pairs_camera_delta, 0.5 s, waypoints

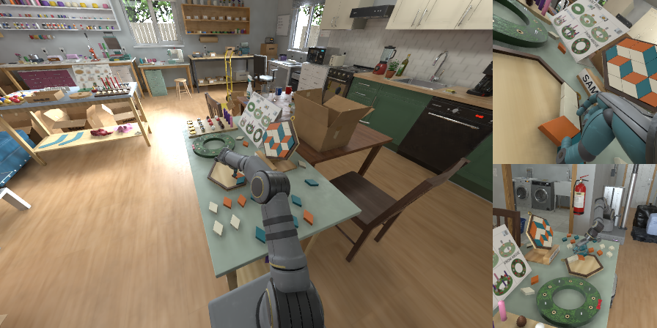R -37 52 900, -4 76 65, 63 -49 60, 28, tips 13 11 91, 13 67 92, 5 37 56. Base. Camera 1449, 1 -78 -63

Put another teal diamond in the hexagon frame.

position x=+197 y=+21 z=-37 rotation rx=-1.2 ry=+12.4 rz=+8.9 grip=-1 thumb thumb_x=+0 thumb_y=+0 thumb_z=+0 index index_x=+0 index_y=+0 index_z=+0 middle middle_x=+0 middle_y=+0 middle_z=+6 | base forward=+0 left=+0 turn_left=+0.0
